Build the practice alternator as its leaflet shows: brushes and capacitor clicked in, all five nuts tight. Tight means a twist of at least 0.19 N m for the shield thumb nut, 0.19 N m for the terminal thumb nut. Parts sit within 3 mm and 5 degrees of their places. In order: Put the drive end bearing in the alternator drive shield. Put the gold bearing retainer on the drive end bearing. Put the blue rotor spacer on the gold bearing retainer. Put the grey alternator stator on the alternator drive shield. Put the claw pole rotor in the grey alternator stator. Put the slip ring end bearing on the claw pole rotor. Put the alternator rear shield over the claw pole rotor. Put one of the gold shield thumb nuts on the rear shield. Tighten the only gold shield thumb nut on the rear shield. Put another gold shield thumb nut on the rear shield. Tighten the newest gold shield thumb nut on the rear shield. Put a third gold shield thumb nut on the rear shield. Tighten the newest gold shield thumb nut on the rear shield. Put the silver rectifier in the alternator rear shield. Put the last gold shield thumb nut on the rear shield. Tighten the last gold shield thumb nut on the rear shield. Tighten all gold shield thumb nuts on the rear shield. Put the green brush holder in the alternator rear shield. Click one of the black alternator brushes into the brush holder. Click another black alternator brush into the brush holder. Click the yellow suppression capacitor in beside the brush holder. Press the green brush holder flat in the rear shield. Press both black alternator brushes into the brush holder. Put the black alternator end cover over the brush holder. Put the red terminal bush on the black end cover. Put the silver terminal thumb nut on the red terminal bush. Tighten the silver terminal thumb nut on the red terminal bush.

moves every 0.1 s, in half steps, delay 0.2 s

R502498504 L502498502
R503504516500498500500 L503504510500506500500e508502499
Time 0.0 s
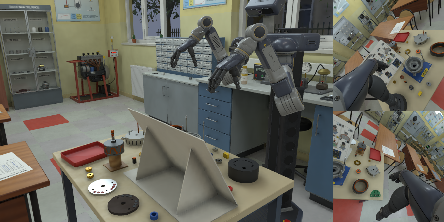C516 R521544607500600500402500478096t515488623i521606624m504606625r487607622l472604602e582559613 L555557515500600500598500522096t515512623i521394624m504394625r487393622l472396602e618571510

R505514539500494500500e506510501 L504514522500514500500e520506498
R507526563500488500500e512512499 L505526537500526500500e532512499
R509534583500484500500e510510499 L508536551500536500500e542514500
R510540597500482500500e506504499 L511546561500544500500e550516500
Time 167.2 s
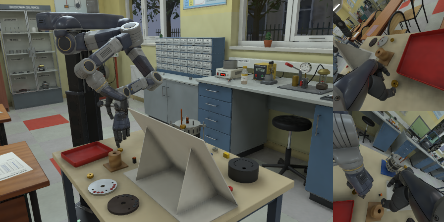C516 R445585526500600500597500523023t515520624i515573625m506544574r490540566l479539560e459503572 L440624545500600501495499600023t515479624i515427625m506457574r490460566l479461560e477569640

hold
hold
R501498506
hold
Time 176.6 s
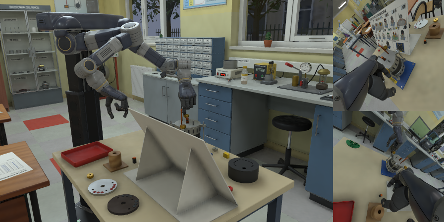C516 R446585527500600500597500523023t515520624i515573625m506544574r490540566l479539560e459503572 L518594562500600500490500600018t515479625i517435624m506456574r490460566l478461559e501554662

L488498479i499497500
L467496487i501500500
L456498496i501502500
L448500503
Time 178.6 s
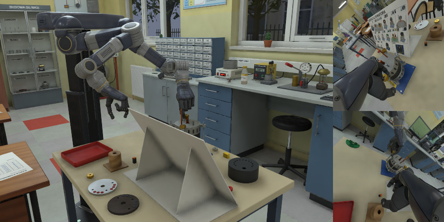C516 R446585526500600500597500523023t515520624i515573625m506544574r490540566l479539560e459503572 L514594558501600500490500599023t515479625i516426626m506456574r490460566l478461559e501554662

L542500506i499498500
L547500496i498494501
L533502485i497490501
L512502477i498489501
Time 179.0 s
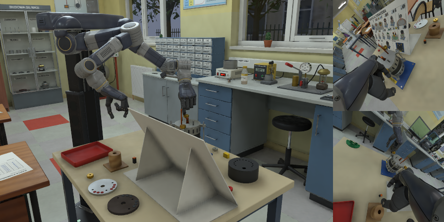C516 R446585527500600500597500523023t515520624i515573625m506544574r490540566l479539560e459503572 L520594562500600500490500600019t515479625i517435624m507456574r490460566l478461559e502553662

L486498479i499496500
L465496487i500501500
L456498498
L449500504i502505500
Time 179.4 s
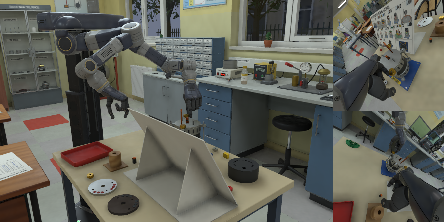C516 R446585526500600500597500523023t515520624i515573625m506544574r490540566l479539560e459503572 L522594557500600500490500599024t515479625i514424625m507456574r490460566l478461559e502552659

L460500517i503510500e497506514
L482500527i502512499
L510498527i501508499
L530500519i500503500
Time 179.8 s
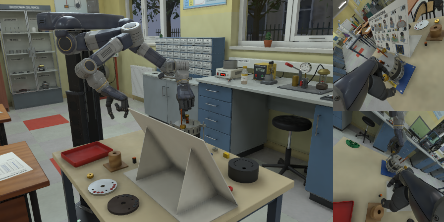C516 R446585526500600500597500523023t515520624i515573625m506544574r490540566l479539560e459503572 L514594558501600500490500599023t515479625i515426626m506456574r490460566l478461559e501554662

L542500506i499498500
L547500494i498494501
L531502485i498490501
L510502477i498489501
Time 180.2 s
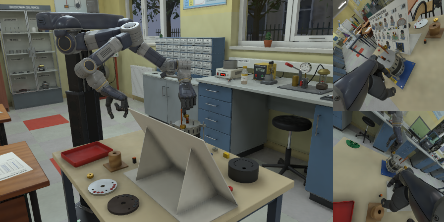C516 R446585527500600500597500523023t515520624i515573625m506544574r490540566l479539560e459503572 L520594562500600500490500600018t515479625i516435624m507456574r490460566l478461559e502552662

L486498481i499497500
L467496487
L456498496i501502500
L448498503i502504500
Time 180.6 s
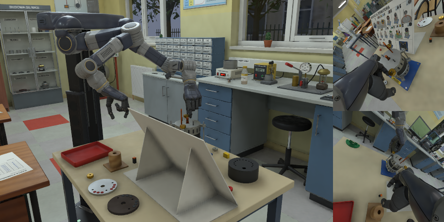C516 R446585526500600500597500523023t515520624i515573625m506544574r490540566l479539560e459503572 L522595557500600500490500599024t515479625i514424625m507456574r490460566l478461559e502551659

L458500516i503510500e499508514
L482500527i502512499
L510498525i501507499
L530500519i500501500
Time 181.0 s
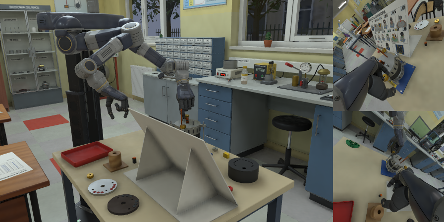C516 R446585526500600500597500523023t515520624i515573625m506544574r490540566l479539560e459503572 L514594558501600500490500599024t515479625i515424626m506456574r490460566l478461559e501553660

L542500506i499498500
L547500496i498494501
L533502493i497490501
Li498489501
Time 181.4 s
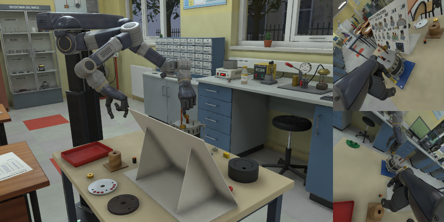C516 R446585527500600500597500523023t515520624i515573625m506544574r490540566l479539560e459503572 L520594561500600500490500600018t515479625i517435624m506456574r490460566l478461559e502552662

L500498498i499496500
Li500501500
L496496502
L496498496
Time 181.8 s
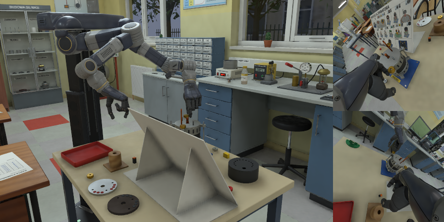C516 R446585526500600500597500523023t515520624i515573625m506544574r490540566l479539560e459503572 L523595560500600500490500599024t515479625i514424625m507456574r490460566l478461559e502552661

L497498486
L485496483
L467498487
L452498494i501500500
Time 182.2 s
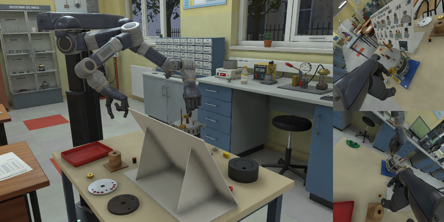C516 R446585527500600500597500523023t515520624i515573625m506544574r490540566l479539560e459503572 L523594559500600500490500599023t515479625i515427625m507456574r490460566l478461559e502552660

L444498501i502503500
L453500514i503510500e497506514
L479500528i502513499
L510498527i500505500
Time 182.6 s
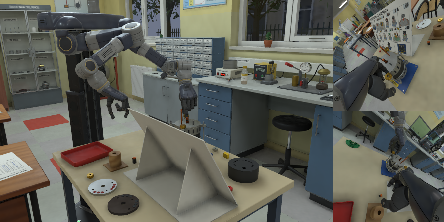C516 R446585526500600500597500523023t515520624i515573625m506544574r490540566l479539560e459503572 L514594557500600500490500599026t515479625i515420626m507456574r490460566l478461559e501553660

L530502519i499500500
L542502506i499498500
L547500494i499495500
L532500483500500500500i498492501
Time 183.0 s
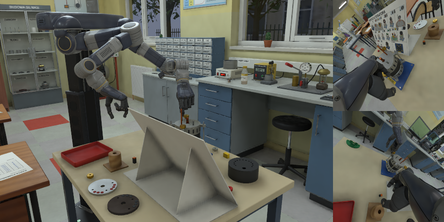C516 R446585527500600500597500523023t515520624i515573625m506544574r490540566l479539560e459503572 L517594562500600500490500600020t515479625i516432625m507456574r490460566l478461559e502553663

L510500477i498491501
L486498481
L467498489i500498500
L456498498i501501500
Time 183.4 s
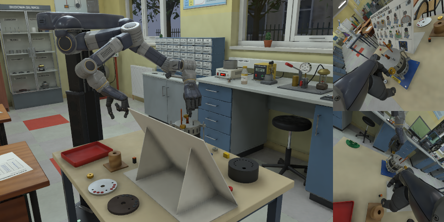C516 R446585526500600500597500523023t515520624i515573625m506544574r490540566l479539560e459503572 L523594558500600500490500600023t515479625i514425626m507456574r490460566l478461559e502551659

L448500503i502505500
L461500515i503511500
L482500527i502512499e500504522
L510498527
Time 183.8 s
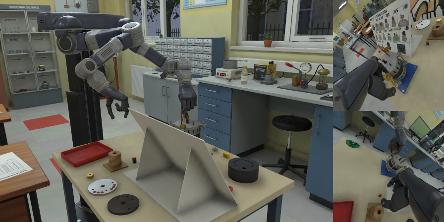C516 R446585526500600500597500523023t515520624i515573625m506544574r490540566l479539560e459503572 L514594557500600500490500600026t515479625i514421626m506456574r490460566l478461559e501554660

L531500517i500501500
L540500505i499498501
L545500496i498495501
L533500485i498492501
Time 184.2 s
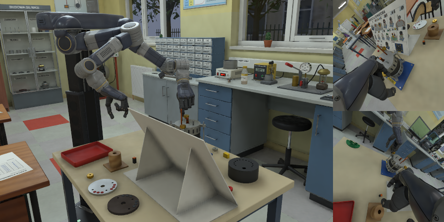C516 R446585527500600500597500523023t515520624i515573625m506544574r490540566l479539560e459503572 L516594561500600500491500600020t515479625i517431625m506456574r490460566l478461559e501553663

L512502477i498491501
L486500481i499497500
L465496487i500499500
L456496496i501502500
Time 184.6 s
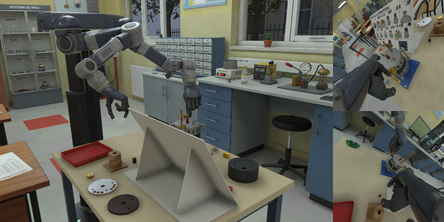C516 R446585526500600500597500523023t515520624i515573625m506544574r490540566l479539560e459503572 L523595558500600500490500600023t515479625i514425626m507456574r490460566l478461559e502551659

L446498501
L459500506i503511499
L481500506i502513499
Li500504499
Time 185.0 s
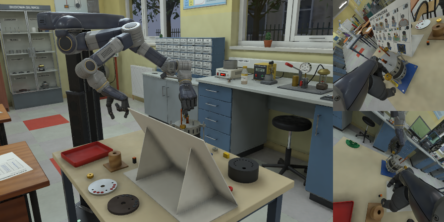C516 R446585526500600500597500523023t515520624i515573625m506544574r490540566l479539560e459503572 L516594557500600500490500599027t515479625i513417626m507456574r490460566l478461559e501553659

Li500499500
hold
hold
R487512487500502500500 L497498514
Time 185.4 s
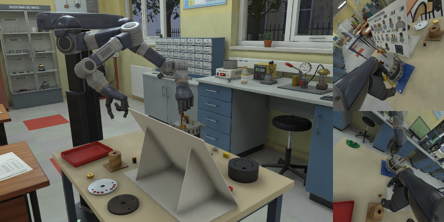C516 R446585526500600500597500523023t515520624i515573625m506544574r490540566l479539560e459503572 L514594557500600500490500600022t515479625i515428625m507456574r490460566l478461559e501553660

R477526470500504500500 L500500524e502502520
R468540451500506500500e490532435 L516502521
R461550438500508500500e483540420 L531500513
R456556432500510500500e475548420 L544500504e502494500
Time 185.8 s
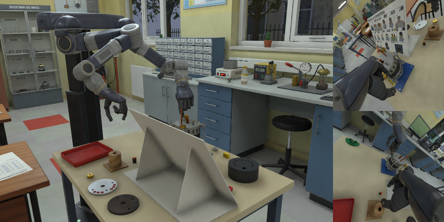C516 R443589522500600500598500521023t515520624i515573625m506544574r490540566l479539560e458508564 L514595560500600500490500600022t515479625i516427625m507456574r490460566l478461559e501554663

R458558432498510500500e469548423 L554498499e509482487
R462558432498510500500e462546424 L548496498i496492502
R462558432500508500500e458548430 L524494500i496489502
R456558432500508500500e452544432 L506482503i499497500
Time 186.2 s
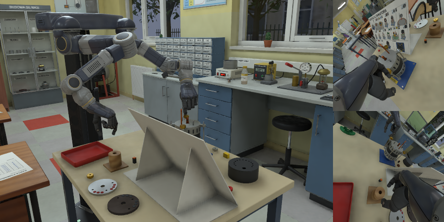C516 R434600509500600500599500515023t515520624i515573625m506544574r490540566l479539560e453515551 L520594561500600500491500600018t515479625i517435624m506456574r490460566l478461559e502552662

R452556434498510500500 L495474508i500500499
R455554442498510498500 L492478527500498500500
R464550451498508498500 L492486549
R479546468 L494492574500496500500i500501500
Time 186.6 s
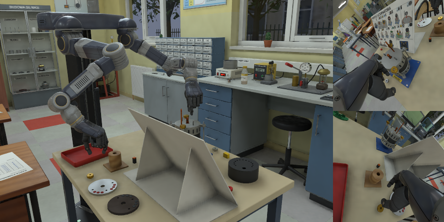C516 R426613494500600501600500508023t515520624i515573625m506544574r490540566l479539560e443525536 L524591561500600500490500600023t515479625i515426625m507456574r490460566l478461559e504550662

R493538487 L494490592500494500500
R498520500e492508497 L491486602e479520582
R500504504 L489486605502496500500e475516582
L489486605502496500500e467518579
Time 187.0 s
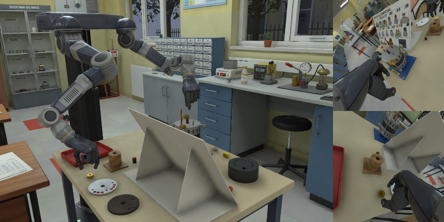C516 R421624486500600501600499505023t515520624i515573625m506544574r490540566l479539560e434533529 L522588578500600500487500599023t515479625i515427625m507456574r490460566l478461559e500555680

L489486603500496502500e459518575
L489486603502496502500
L489486603502496500500
L487486603502496500500
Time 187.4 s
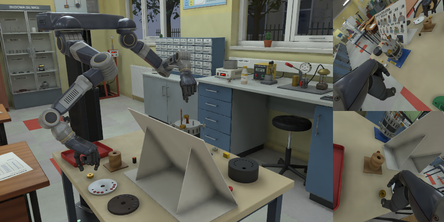C516 R421624486500600500600499505023t515520624i515573625m506544574r490540566l479539560e434533529 L520585600500600499483501599023t515479625i515427625m507456574r490460566l478461559e491560697

L489486603502496502500
L489488603502496502500e441504557
L489488601500496502500e439502553
L491492586500496502500e446502539
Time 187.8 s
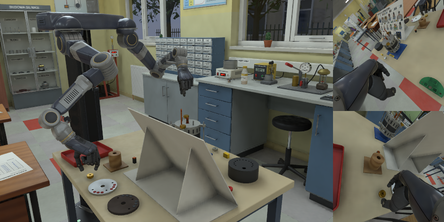C516 R421624486500600500600499505023t515520624i515573625m506544574r490540566l479539560e434533529 L519583620501600500480500598023t515479625i515427625m507456574r490460566l478461559e481562707

L492500566
L494516542502500500500
L496528520
L499520508
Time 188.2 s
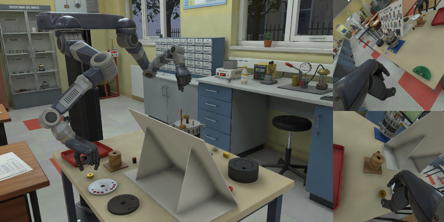C516 R421624486500600500600500505023t515520624i515573625m506544574r490540566l479539560e434533529 L517582639500600499477501597023t515479625i515427625m507456574r490460566l478461559e466564716

R498500500
hold
hold
R498516502
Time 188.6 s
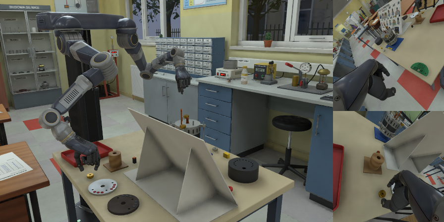C516 R421624486500600500600500505023t515520624i515573625m506544574r490540566l479539560e434533529 L517585641500600500478500597023t515479625i515427625m507456574r490460566l478461559e464565716

R500534504500502502500
R500536504
R500526500
R498514500
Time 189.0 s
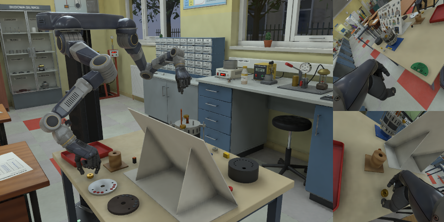C516 R421630486499600500600501504023t515520624i515573625m506544574r490540566l479539560e433537529 L517585641500600500478500597023t515479625i515427625m507456574r490460566l478461559e464565716

hold
R498498502
Rt500504500i500496500
Rt500512500i501489500
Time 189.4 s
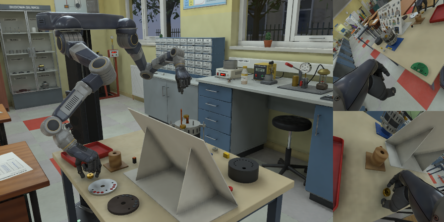C516 R421632486499600500600500504023t515520624i515573625m506544574r490540566l479539560e432538529 L517585641500600500478500597023t515479625i515427625m507456574r490460566l478461559e464565716

Rt500504499i500496499m500500499
Rt500501500i500498500m499500500
Rt500503500i500496500
Rt500502500i500497500
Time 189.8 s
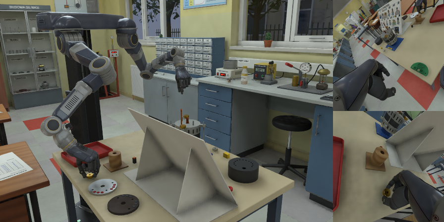C516 R421632486499600500600501504014t515526624i515567625m506544574r490540566l479539560e432538529 L517585641500600500478500597023t515479625i515427625m507456574r490460566l478461559e464565716

Rt500504500i500496500
Rt500502499i500497499
Rt501506498i501493498m501500498r500500499l500500499
Rt501511497i501489497m501500497r500500497l501500497
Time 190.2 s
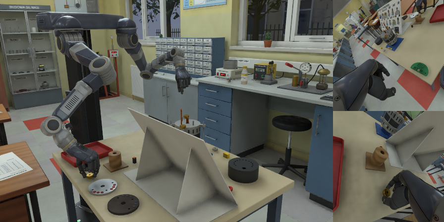C516 R421632486499600500600501504011t515528624i515565626m506544574r490540566l479539560e432538529 L517585641500600500478500597023t515479625i515427625m507456574r490460566l478461559e464565716

Rm500500497
Rm500500497r500500497l501501497e503518512
Ri502490497m500500497r500500497l501501497e504540526
R498500502m500500497e501552534
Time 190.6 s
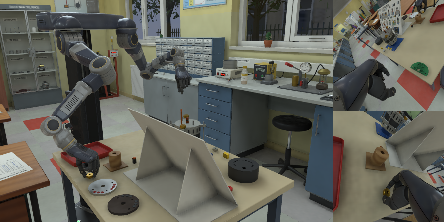C516 R421632486499600500600501504009t515529624i515563625m506544571r490540563l479539557e432539530 L517585641500600500478500597023t515479625i515427625m507456574r490460566l478461559e464565716

Rm500500497r500500497l500500498e497552536
Re493552536
Rt501511497m500500497r500501497l500500498e489552535
Re483550535
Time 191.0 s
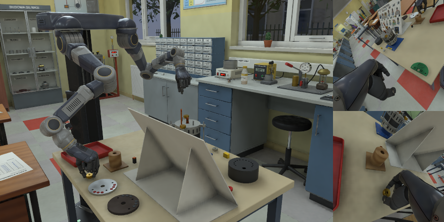C516 R421632486499600500600501504010t515529624i516563625m506544567r490540560l479540554e432548536 L517585641500600500478500597023t515479625i515427625m507456574r490460566l478461559e464565716

Rm500500497l500501498e479548532
Re475546530
Rm500501498r500501499l500501499e471544528
Re468540525
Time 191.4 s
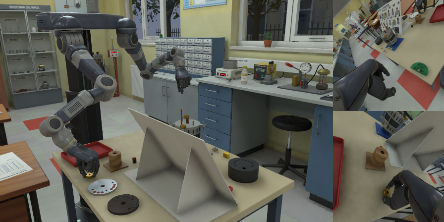C516 R421632486499600500600501504009t515529624i516563625m507544564r490541557l478541552e428561545 L517585641500600500478500597023t515479625i515427625m507456574r490460566l478461559e464565716

Re466538523
Rt502511497r499501499l500501500e464536523
Re462534521
Re460530519
